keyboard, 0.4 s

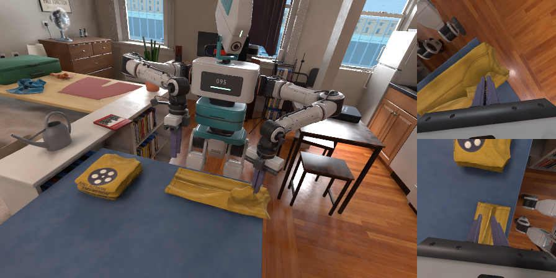R -90 470 670, -2 100 -8, 24 9 97, 26. L 235 562 591, 0 100 0, 75 0 -66, 4. Base. Camera 1442, 4 51 86, 100 -9 0

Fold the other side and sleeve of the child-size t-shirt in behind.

L> a9 r21 s11 e3 x1
